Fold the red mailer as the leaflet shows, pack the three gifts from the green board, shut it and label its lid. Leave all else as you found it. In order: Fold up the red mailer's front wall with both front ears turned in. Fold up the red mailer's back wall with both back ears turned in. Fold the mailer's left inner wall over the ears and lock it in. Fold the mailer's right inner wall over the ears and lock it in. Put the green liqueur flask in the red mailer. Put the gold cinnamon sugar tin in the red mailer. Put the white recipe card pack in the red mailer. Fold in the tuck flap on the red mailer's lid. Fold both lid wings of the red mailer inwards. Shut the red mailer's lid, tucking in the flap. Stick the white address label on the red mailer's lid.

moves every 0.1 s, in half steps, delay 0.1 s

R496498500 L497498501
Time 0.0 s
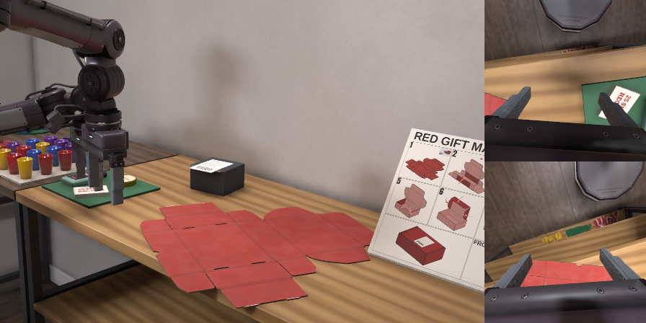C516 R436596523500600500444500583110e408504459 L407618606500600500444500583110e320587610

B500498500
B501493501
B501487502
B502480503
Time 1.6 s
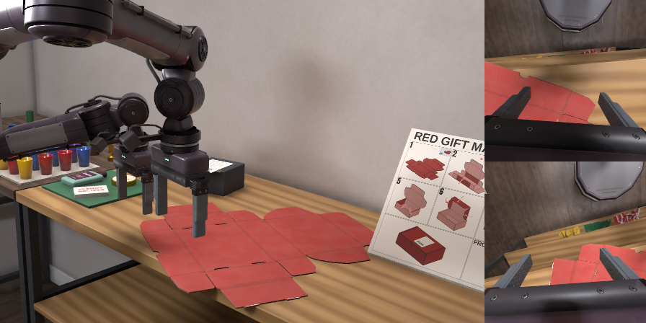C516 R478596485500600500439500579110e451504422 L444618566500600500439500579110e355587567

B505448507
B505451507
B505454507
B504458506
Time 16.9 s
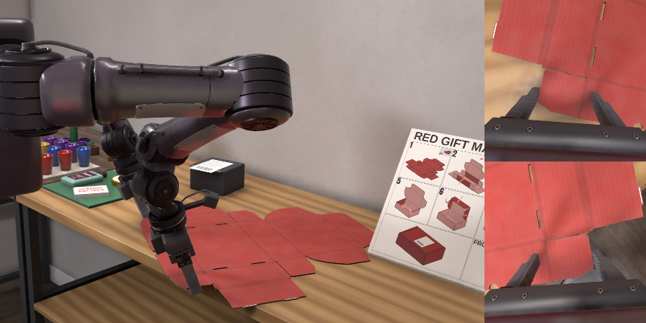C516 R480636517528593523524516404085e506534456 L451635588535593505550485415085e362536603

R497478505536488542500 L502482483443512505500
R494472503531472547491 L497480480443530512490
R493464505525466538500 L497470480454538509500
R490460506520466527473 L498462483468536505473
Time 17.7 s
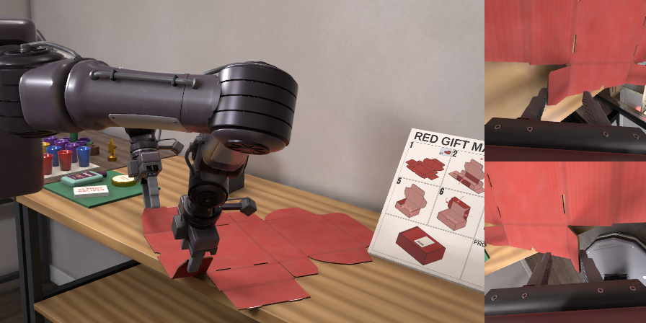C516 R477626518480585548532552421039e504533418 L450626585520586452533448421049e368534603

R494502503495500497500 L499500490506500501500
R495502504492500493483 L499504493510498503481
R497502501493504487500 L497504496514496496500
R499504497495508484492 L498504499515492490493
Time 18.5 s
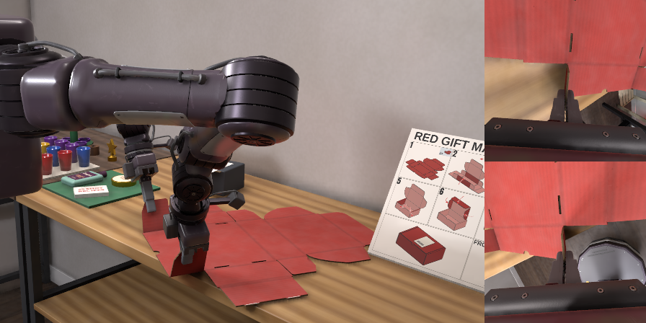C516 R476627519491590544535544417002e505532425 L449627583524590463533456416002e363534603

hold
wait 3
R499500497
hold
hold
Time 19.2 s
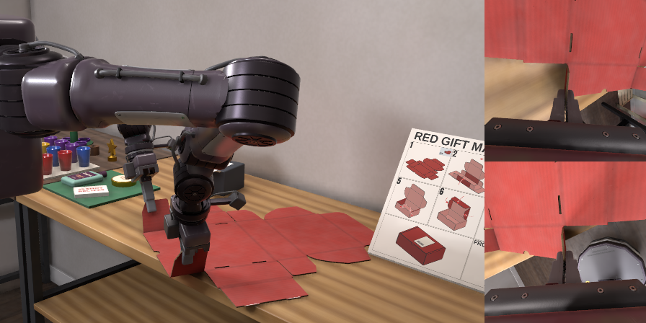C516 R476627519491589544535544417002e505532425 L449627584524589462533456417002e364534603

hold
R503504490521502511504 L496506507478496495504
R507506483540504526500 L493510512455494491500
R516504479542508536500 L493506508446484495500
R524498481533512543500 L494500503447474505500
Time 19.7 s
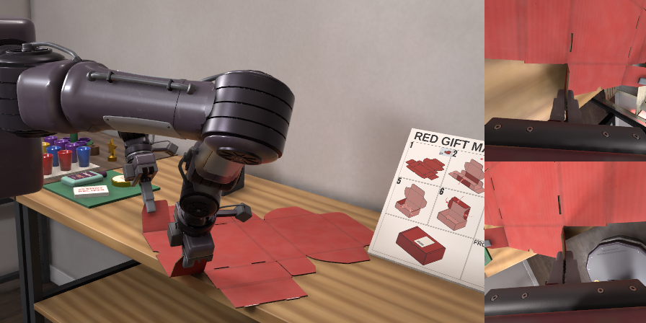C516 R477628517482580557529560425002e501536412 L449628585527580446532440427002e363537603

R529496488522522548500 L495498504452460517500
R530496491508532548500 L495498502459452525504
R529496493496536541504 L493498501468444530504
R529498493487540536500 L489500499477438533500
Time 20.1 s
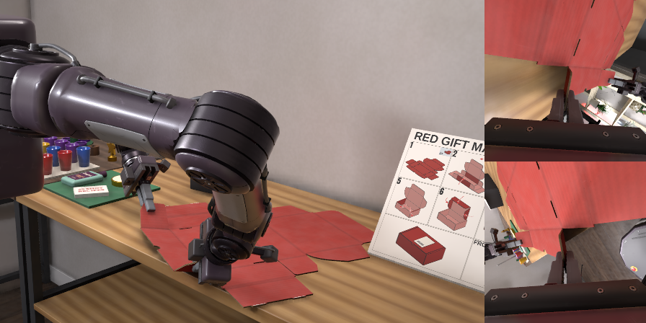C516 R483628514465559573497577437004e496540403 L448628585536559427551423463004e362545602

R527498492478542531504 L489500496485436535504
R524502493473542529504 L488504493490436540504e428500490
R525502496467538527500 L486504492492440544500e444494490
R524504497464532528500 L487506491490444547500e464496492
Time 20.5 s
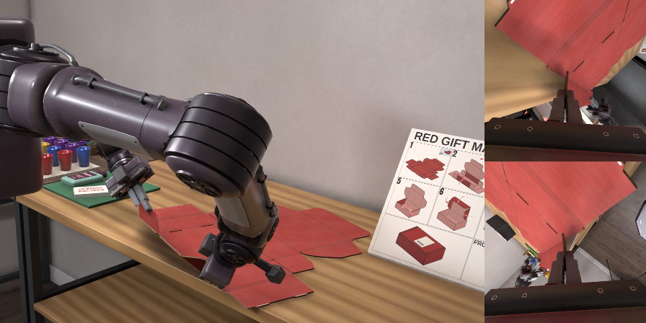C516 R489628513471560575460563434003e495540401 L446627584552559438577436504003e346549600

R522504498462528532500 L486506488487450550500e486494497
R517504498460524535500 L485506485482454549500
R514502499463522539500 L486504483476458548500
R510502499464522542500 L485502482470462547500
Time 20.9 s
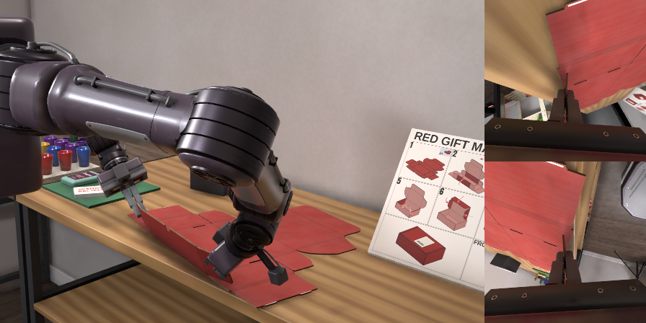C516 R494628512469572562434531432003e498538406 L444628582550571451585468541003e340548599

R507500499464520542500 L488500484468464546500
R506498501464520542500 L492500486468466546500
R504498502462524541500 L495500488468468546500
R500498504461526538500 L499498493468470546500
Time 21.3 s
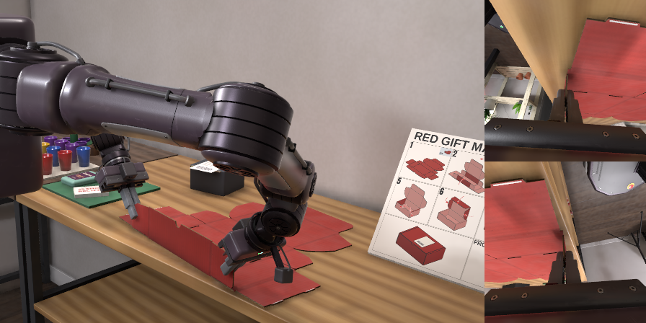C516 R496629512454574549420490441002e503539416 L441629579540574446574510567002e345550600

R499496506459528537500 L502496496471470546500
R499494506460530535500 L505494498472468546500
R498494508459532533500e512500552 L508494498475466546500
R497494510459532530500e510502553 L510494499479466548500e558498502
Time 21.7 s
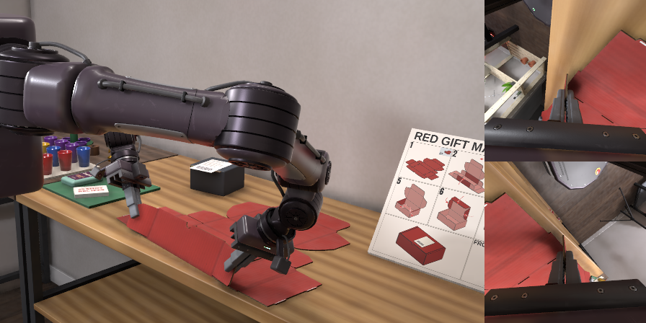C516 R497628514443573537418453467002e506540426 L442628578527573437546547575002e355552601

R500494512457532529500e506508560 L513494498479468548500e569486503
R501494514457530529500e506508569 L514496499479470548500e576476498
R502496513462524525500 L515498501483476543500e579474493
R500498512469518519500 L512498502488482534500e569478490
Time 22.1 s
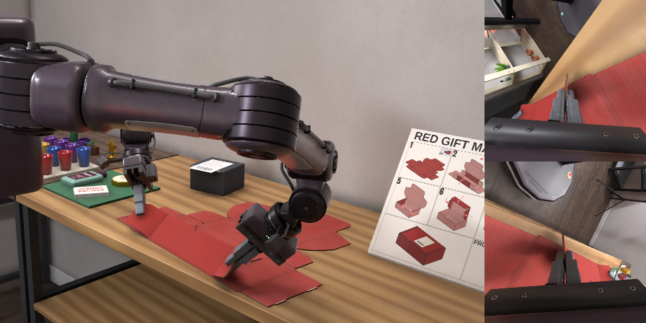C516 R498627516435571526427432506002e507540439 L444627578515571431507569572003e369549601

R499500506485510510500 L506500501493488517500e540486497
R496500500501502503500 L499502497498496499500
R491502491518492492500 L490502493507508479500
R488502484535482482500 L484504491512518461500
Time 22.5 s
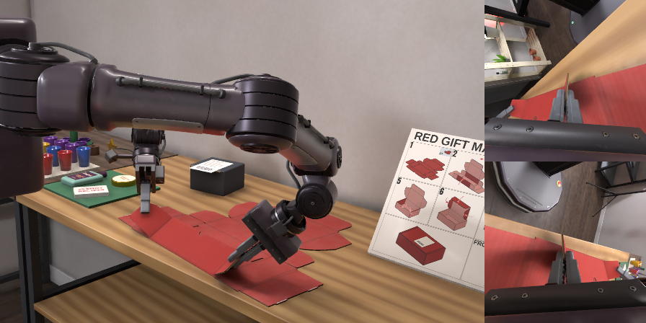C516 R499627518432570521433429519003e507540446 L446627579509569429492572569003e376545600

R487504482542472477500 L481506492516526454500
R491504484540466472500 L482506495522534455500
R495504488536462467500 L486506497525540459500
R497506489531458464500 L488506498529542463500
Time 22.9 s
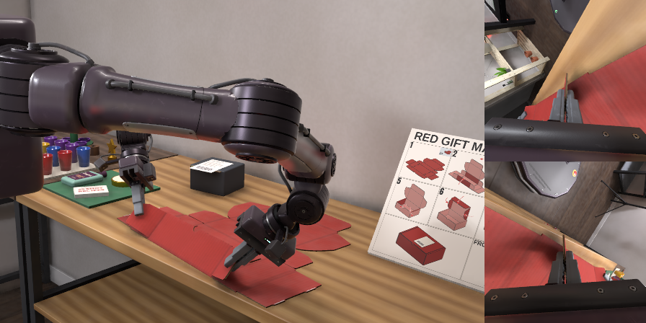C516 R497628514439573531421440487002e507540432 L443628578520573435526560575003e363545602

R499506490522456460500 L489506499536542472500
R498504492513458455500 L490504497543542480500
R498502492503462449500e502466513 L492502498549538490500
R497502494495468447500 L494502499552532496500
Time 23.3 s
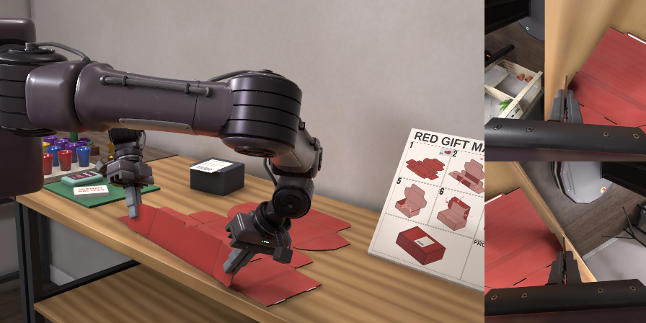C516 R497629512452583529417469453003e506536428 L441629579520584449560531574003e358541603

R498502495488472446500 L496502500555528500500
R499500497488478450500 L496500498551524503500
R498498499492488468500 L499498497531514501500
R497498501496496486500
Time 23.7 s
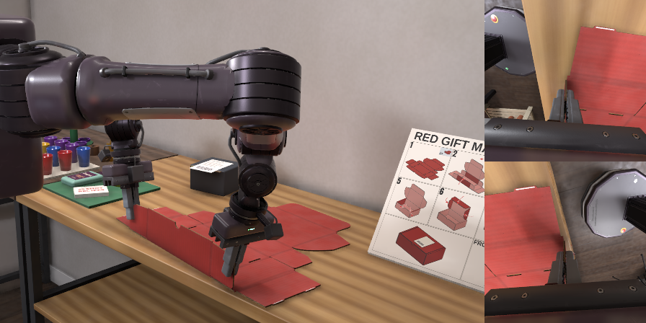C516 R497630511483597517422497437003e507530432 L439630579513597481575503566003e361537603

hold
L503498495502500501500
hold
R498498504496498495500 L502498496504502505500
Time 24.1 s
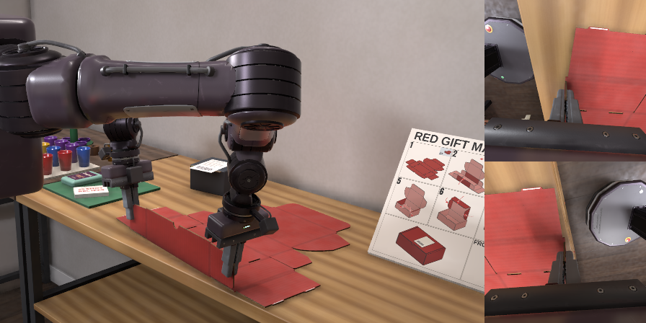C516 R497630510487598515423500436002e507529433 L439630580513598485576500565002e361536603

R503500506480488482500 L506500501523512517500
R513500509463478464500e498470629 L511500508541522529500e627472485
R518498517460466453500e486466652 L520498513551536532500e654444463
R521496525464454453500 L527498517553546529500e650438445
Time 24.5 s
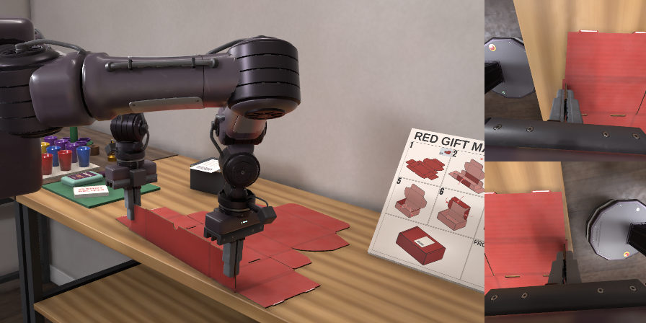C516 R499630511500600501430500429003e507526445 L440630581501600500582500558003e374533602

R519496531473442458500 L535496515547556519500e620458442
R517496539483434464500 L542496511537564511500e583480452
R512496545493430476500 L545498504525572504500e549484468
R507498549497426485500 L548498499515576501500e515494490
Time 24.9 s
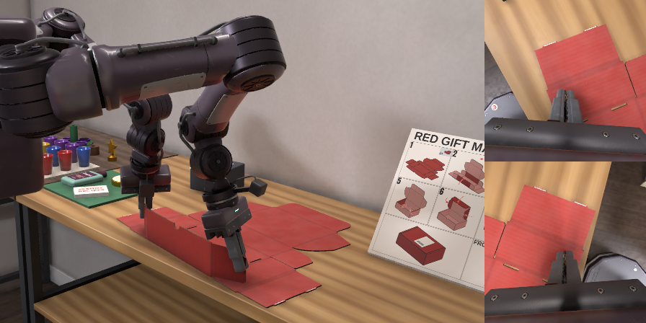C516 R504630516533594488466500406003e501521469 L446630585494594534598500519003e398524592

R501498553499422490500e505506491 L550498491509578500500
R495498552499422493500e517528468 L549500486505578498500
R491498550500424496500 L546500482503578499500e476502514
R486500547501424498500e513510464 L544500478503578499500e466512520
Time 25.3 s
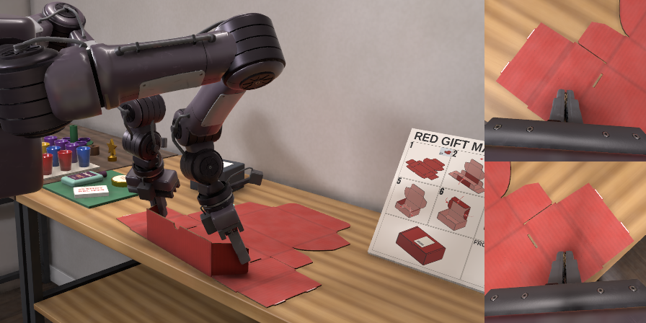C516 R505629527540591510524500403002e503522466 L456629584516591538592500460002e397521592

R479498543501422498500e515514456 L535500473501578498500e462512520
R469498536503422499500e514518453 L527500467501578498500e459518521
R466498529503422499500e511516456 L521500461501578498500e459518521
R464500524502420501500 L516500458501580498500e467510514
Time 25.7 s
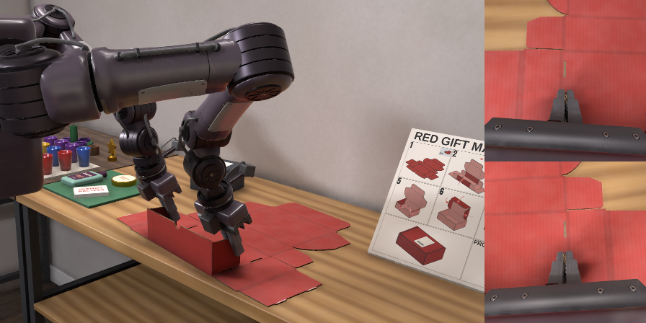C516 R501629535530591528569500427002e505524457 L464629579533591525560500420002e389523596

R459500516502420501500e507512465 L509500459498580499500e466516513
R459500508502422501500e506514469 L501500460498580499500e471514512
R462500502502430501500e504508480 L495500463498572499500e477516508
R471498498502442501500e503508486 L493500471498558499500e483518507
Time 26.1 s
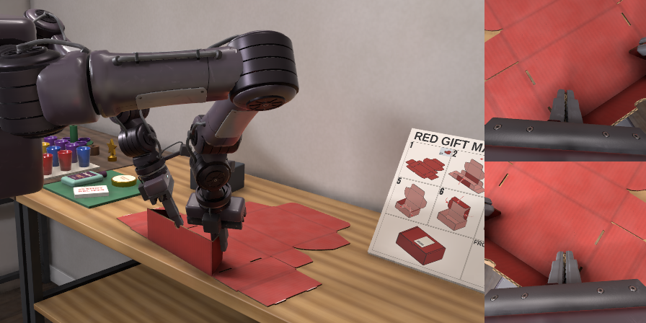C516 R491629540507591541599500485002e507526451 L468629569542591500499500400002e383525599

R486498497502466501500e503514486 L494500485498534499500
R500500496502492501500e502516488 L495500502498508499500
R518498492502524501500 L495500518498476499500
R532498488502550501500 L496500532499450497500
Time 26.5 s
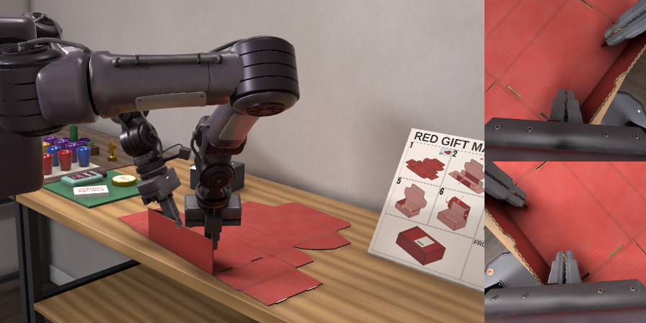C516 R487629541496591542599499511002e507528449 L467629564540591489473501404002e381527600

R542498486502566501500 L492500544501434498500
R545498484502576501500 L490500547501426498500
R545498477502580501500 L484500546498422499500e518508496
R539498471502578501500 L477498542498422499500
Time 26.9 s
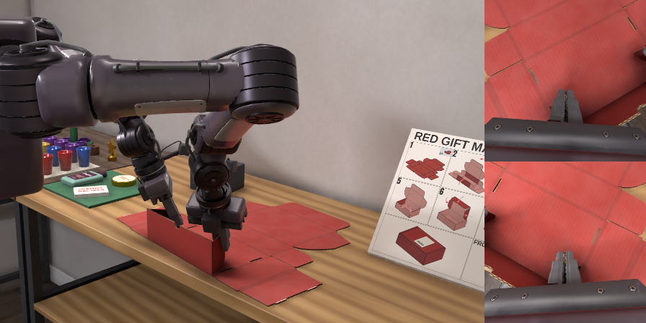C516 R495629539516590540593499465002e507531449 L467629572542590509520501402002e381530600

R532496470501574503500 L474498538499426502500
R525496470499566502500 L476496532499436502500
R514496483500538500500 L486498517500462500500
R504498493500512500500 L495498504500486500500
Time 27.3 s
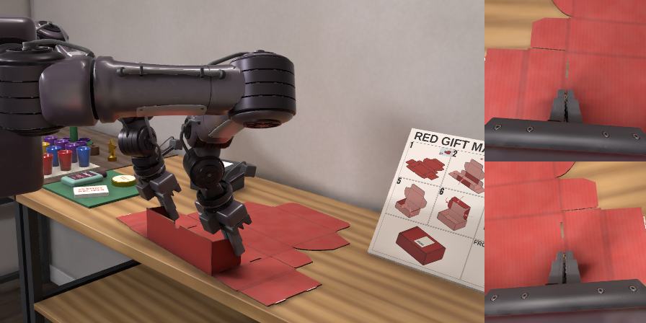C516 R502629533533591526561500420002e507533454 L462629580531591528568500427002e385532598

R498498499 L498498499
L499498497500502500504
hold
L498498499500500500500
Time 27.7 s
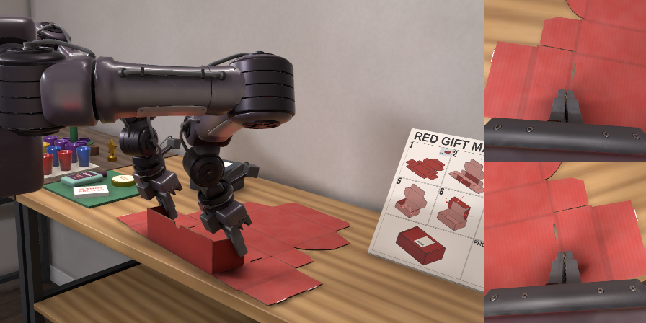C516 R503629533535591524556500417002e506533455 L462629581529591530572500431002e386532598

hold
R498498499500500500518 L498498499500500500517
hold
hold
hold
